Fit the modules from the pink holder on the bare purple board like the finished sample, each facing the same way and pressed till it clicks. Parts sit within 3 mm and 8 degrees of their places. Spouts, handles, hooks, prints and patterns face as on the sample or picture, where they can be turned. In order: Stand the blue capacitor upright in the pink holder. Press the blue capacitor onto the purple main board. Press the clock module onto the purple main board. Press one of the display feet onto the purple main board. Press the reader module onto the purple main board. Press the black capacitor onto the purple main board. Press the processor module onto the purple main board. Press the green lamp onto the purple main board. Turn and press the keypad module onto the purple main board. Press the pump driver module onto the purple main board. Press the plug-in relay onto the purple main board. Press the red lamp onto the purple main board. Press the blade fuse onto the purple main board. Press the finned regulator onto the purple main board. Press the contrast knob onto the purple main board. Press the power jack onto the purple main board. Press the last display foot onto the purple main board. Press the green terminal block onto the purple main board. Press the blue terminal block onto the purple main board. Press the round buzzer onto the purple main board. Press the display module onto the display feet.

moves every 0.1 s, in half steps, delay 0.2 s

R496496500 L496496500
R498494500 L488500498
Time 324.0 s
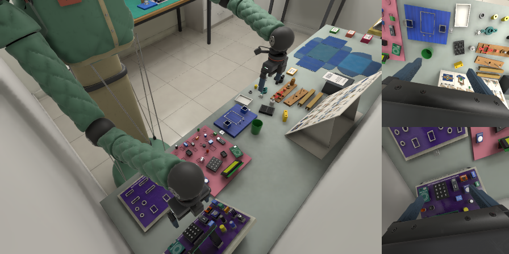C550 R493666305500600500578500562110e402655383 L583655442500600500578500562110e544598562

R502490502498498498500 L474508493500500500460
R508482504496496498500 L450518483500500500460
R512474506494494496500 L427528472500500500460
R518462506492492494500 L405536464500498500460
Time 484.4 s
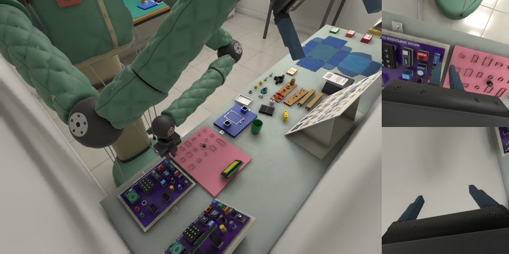C550 R551537322527557423467581548110e442581331 L473700381500600500572500569023e544627486

L608500559e544444577
L587502548e532454561
L573506538e523464549
L545512525e513480528
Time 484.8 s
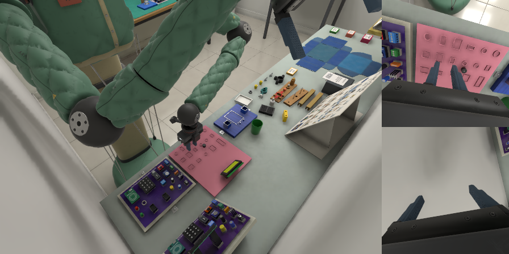C550 R551537322527557422467581548110e442581330 L497699393500600500572500569029e554615504

L526514515
L510510508
hold
hold
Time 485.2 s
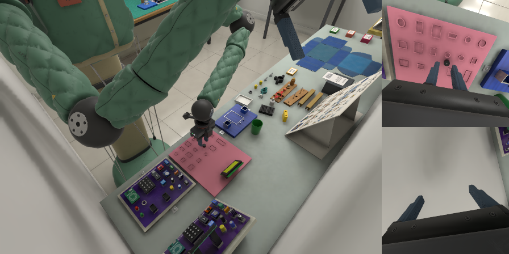C550 R551537322527557423467581548110e442582330 L506702398500600500572500569029e556612508

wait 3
L496496500
hold
L496496498
hold
hold
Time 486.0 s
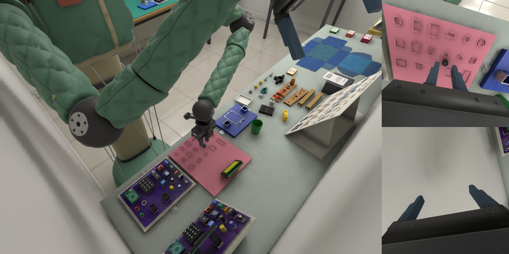C550 R551537322527557423467581548110e442582330 L506702398500600500572500569029e556612508

hold
L498506502
L498516502
L496524500
L496524500
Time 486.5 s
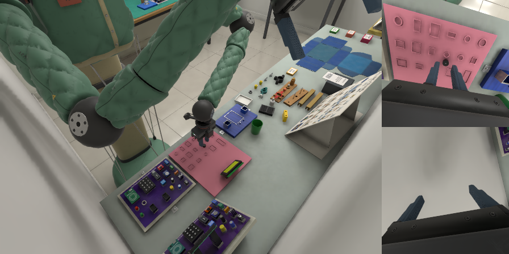C550 R551537322527557423467581548110e442582330 L506704398500600500572500569029e555613508

L498518502
L498510502
L498504500
hold
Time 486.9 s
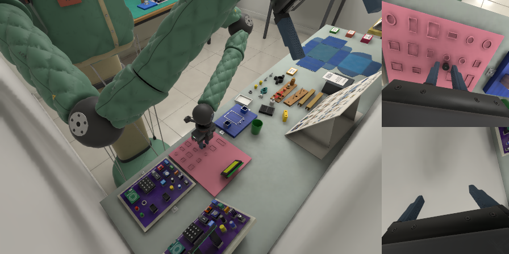C550 R551537322527557423467581548110e442582330 L506708398500600500572500569029e554615508

hold
L498496500500500500471
hold
hold
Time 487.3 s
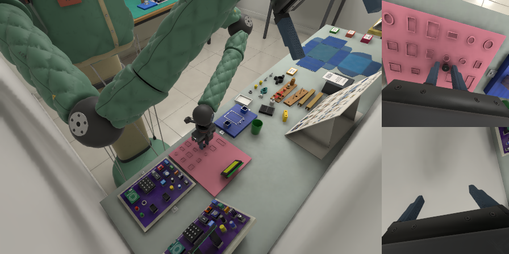C550 R551537322527557423467581548110e442582330 L506709398500600500572500569029e554615508

L496498500
hold
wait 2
L498482500
L494462496
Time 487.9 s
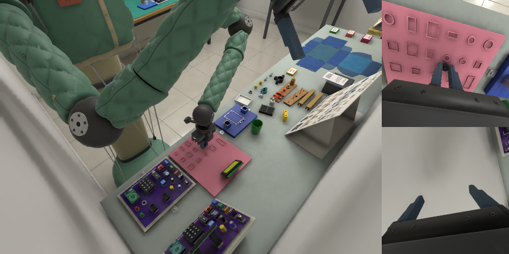C550 R551537322527557423467581548110e442582330 L506709398500600500572500569015e554615508

L482442484
L465434467
L440446439e492518426
L420468416e477536399
